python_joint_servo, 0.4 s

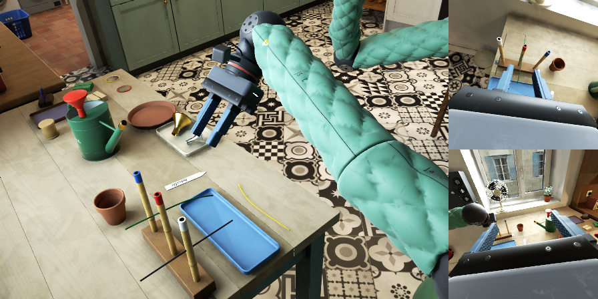R joints 50 45 -11 136 -134 73 25, 684 -258 1318, 92 39 -7, 39 -91 13, 110. L joints 92 27 -80 100 45 -111 -84, 881 86 1133, 60 44 -67, 59 -80 1, 40. Torso joints 607. Camera 814 671 1526, 5 -80 -59, -99 2 -11
right.servo_j([0.876, 0.792, -0.190, 2.377, -2.341, 1.274, 0.429])
right.gripper.move(0.110)
left.servo_j([1.610, 0.473, -1.390, 1.740, 0.783, -1.941, -1.472])
left.gripper.move(0.040)
torso.move(0.607)

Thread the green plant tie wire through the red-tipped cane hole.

right.servo_j([0.902, 0.788, -0.196, 2.367, -2.331, 1.288, 0.429])
left.servo_j([1.665, 0.470, -1.429, 1.741, 0.844, -1.935, -1.447])
torso.move(0.597)
